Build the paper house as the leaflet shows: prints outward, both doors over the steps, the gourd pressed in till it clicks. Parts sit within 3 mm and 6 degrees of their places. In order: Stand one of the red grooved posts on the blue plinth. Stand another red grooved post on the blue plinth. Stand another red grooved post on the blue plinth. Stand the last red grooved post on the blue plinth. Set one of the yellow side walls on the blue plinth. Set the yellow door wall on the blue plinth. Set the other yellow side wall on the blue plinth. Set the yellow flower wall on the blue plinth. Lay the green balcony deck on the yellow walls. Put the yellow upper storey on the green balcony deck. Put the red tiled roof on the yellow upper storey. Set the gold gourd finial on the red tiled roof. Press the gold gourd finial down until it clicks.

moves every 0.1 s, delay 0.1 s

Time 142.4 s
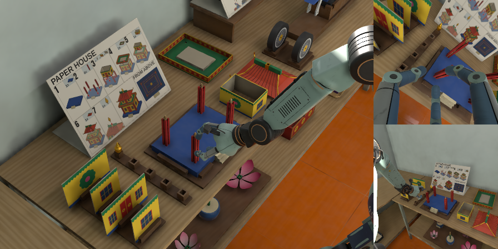C547 R510810512436571528538498593042t500471647i525514647m475514647e603697484

R473495470497476488500
R473496471497473489500
R469497469496469490500
R466497468495467492500
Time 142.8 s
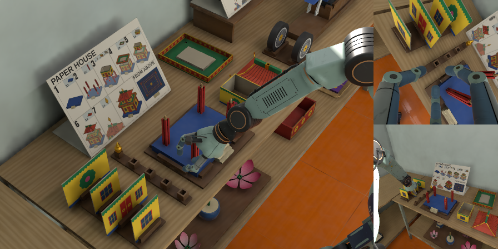C547 R498809498443582500498499600042t500471647i525515647m475515647e599701486

R467499470495466494500
R469501471494466497500
R469502472494467500500
R470504474495470503500
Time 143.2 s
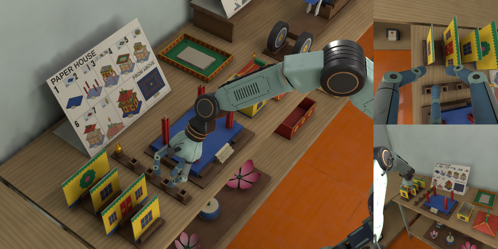C547 R487809486455585472456506589042t500471647i525515647m475515647e590710489

R472506475496473504500
R474508477497477505500
R478510480498483506500
R485512485498489504500
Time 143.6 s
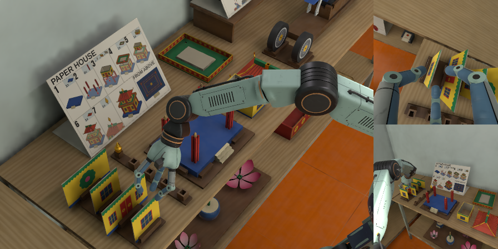C547 R474812474465580452424506565042t500471647i525515647m475515647e577732491

R491514491
R495513496499499501500
R498510499
R500505500
